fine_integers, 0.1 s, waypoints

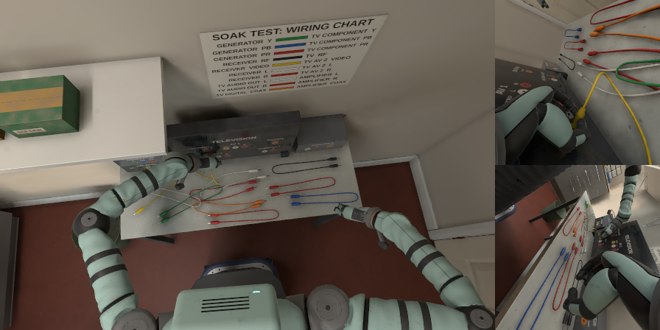R 348 -402 125, 39 -12 -91, 29 96 0, 8, tips 14 25 91, 15 54 92, 5 37 62. L 583 41 63, 39 -2 -92, 6 100 0, 0, tips 16 -30 90, 15 -48 92, 6 -37 53. Base. Camera 224 -50 1218, 28 -4 -96, -12 -99 0
34801,-40163,12538,4046,26923,-889,826,1445,2468,9061,1487,5429,9168,501,3680,6233,58309,4125,6310,812,27376,-122,2,1637,-3018,8966,1549,-4829,9173,575,-3732,5295,0,0,0

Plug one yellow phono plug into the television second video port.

34903,-40072,12472,4125,26934,-967,817,1454,2482,9100,1463,5427,9208,566,3670,6136,59566,4269,6351,827,27326,-137,0,1794,-5002,7649,1996,-2850,7707,573,-3736,5376,71,-59,6
